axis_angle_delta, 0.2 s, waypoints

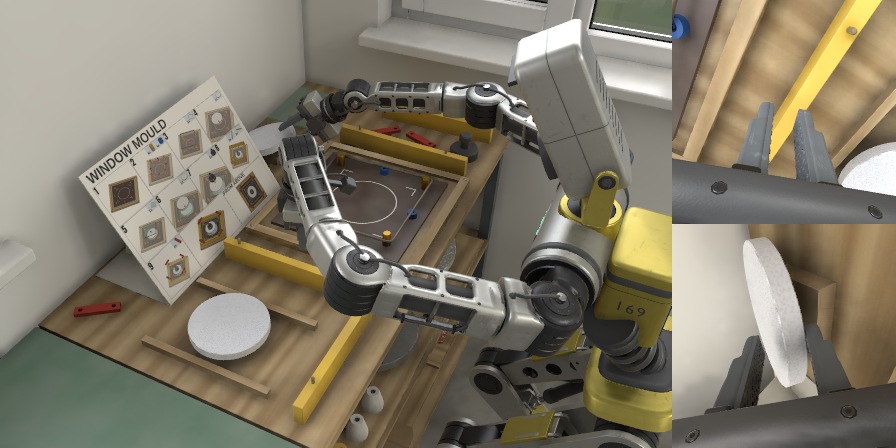R 772 -222 847, 78 22 -58, -56 -15 -81, 36. L 521 138 882, 1 -5 -100, -28 96 -5, 18. Base. Camera -17 1005 1773, 37 -67 -64, -89 -46 -2

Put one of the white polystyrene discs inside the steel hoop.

right position: 0.0 0.0 0.0; rotation: -0.74 -0.67 0.07 0.1; gripper: 3.4
base: 0.0 0.0 0.0
